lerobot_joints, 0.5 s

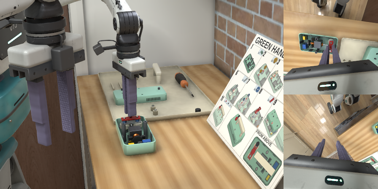R joints 148 74 -123 124 -65 102 -101, 323 -330 236, 0 0 -100, 52 85 0, 49. L joints 105 39 -112 114 97 -75 101, 406 155 69, -1 0 -100, -50 87 0, 12. Torso joints 381. Base. Camera 529 -1031 574, -7 93 -36, 100 6 -3
{"right_j1.pos": 148.0, "right_j2.pos": 73.9, "right_j3.pos": -122.7, "right_j4.pos": 123.5, "right_j5.pos": -64.8, "right_j6.pos": 101.7, "right_j7.pos": -100.7, "right_grip.pos": 38, "left_j1.pos": 105.3, "left_j2.pos": 39.3, "left_j3.pos": -111.6, "left_j4.pos": 113.5, "left_j5.pos": 96.8, "left_j6.pos": -74.7, "left_j7.pos": 101.0, "left_grip.pos": 10, "t1.pos": 380.8, "forward.pos": 0.0, "left.pos": 0.0, "turn_left.pos": 0.0}

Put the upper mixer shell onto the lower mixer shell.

{"right_j1.pos": 148.0, "right_j2.pos": 73.8, "right_j3.pos": -122.7, "right_j4.pos": 123.5, "right_j5.pos": -64.7, "right_j6.pos": 101.8, "right_j7.pos": -100.7, "right_grip.pos": 38, "left_j1.pos": 111.3, "left_j2.pos": 49.8, "left_j3.pos": -111.2, "left_j4.pos": 115.5, "left_j5.pos": 100.4, "left_j6.pos": -79.9, "left_j7.pos": 89.1, "left_grip.pos": 32, "t1.pos": 380.1, "forward.pos": 0.0, "left.pos": 0.0, "turn_left.pos": 0.0}
